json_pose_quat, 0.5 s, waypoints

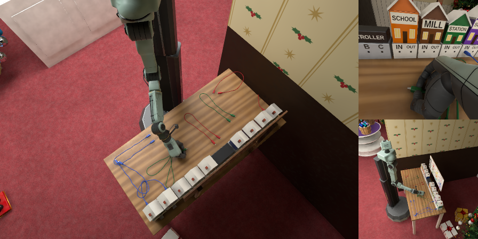R 432 255 0, -20 44 -88, 92 40 -1, 0, tips 23 41 128, 26 67 131, 8 52 87, -13 48 77. Base. Camera 805 356 1485, -37 -11 -92, -19 98 -4
{"arm": {"position": [0.432, 0.255, 0.000], "rotation": [0.211, -0.533, -0.808, -0.135], "gripper": 0.000, "thumb": [0.023, 0.041, 0.128], "index": [0.026, 0.067, 0.131], "middle": [0.008, 0.052, 0.087], "ring": [-0.013, 0.048, 0.077]}, "base": [0.000, 0.000, 0.000]}

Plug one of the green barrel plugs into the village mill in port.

{"arm": {"position": [0.432, 0.253, 0.031], "thumb": [0.024, 0.058, 0.120], "index": [0.028, 0.050, 0.120], "middle": [0.008, 0.052, 0.079], "ring": [-0.013, 0.049, 0.071]}}
